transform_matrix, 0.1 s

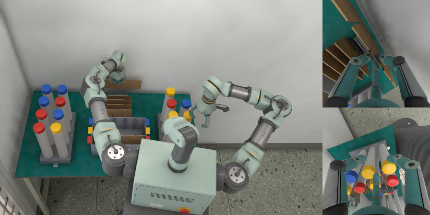R 402 -120 1080, 0 0 -100, -79 61 0, 58, tips 0 -37 147, 32 18 147, -32 19 147. L 691 336 913, 24 5 -97, 95 18 24, 0, tips 0 8 146, 5 -5 146, -5 -5 146. Base. Camera -455 117 2264, 60 -3 -80, 11 -99 12
right matrix: -0.613 -0.790 -0.004 0.402 -0.790 0.613 -0.002 -0.120 0.004 0.002 -1.000 1.080; gripper: 0.058; thumb: 0.000 -0.037 0.147; index: 0.032 0.018 0.147; middle: -0.032 0.019 0.147
left matrix: -0.189 0.953 0.236 0.691 0.982 0.184 0.045 0.336 -0.001 0.241 -0.971 0.913; gripper: 0.000; thumb: 0.000 0.008 0.146; index: 0.005 -0.005 0.146; middle: -0.005 -0.005 0.146
base: 0.000 0.000 0.000

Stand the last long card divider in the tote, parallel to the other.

right matrix: -0.613 -0.790 -0.003 0.402 -0.790 0.613 -0.003 -0.121 0.004 0.001 -1.000 1.081; index: 0.032 0.019 0.147; middle: -0.031 0.019 0.147
left matrix: -0.189 0.956 0.223 0.678 0.982 0.184 0.044 0.334 0.001 0.227 -0.974 0.978; gripper: 0.020; thumb: 0.000 -0.012 0.133; index: -0.018 0.010 0.126; middle: 0.018 0.011 0.126
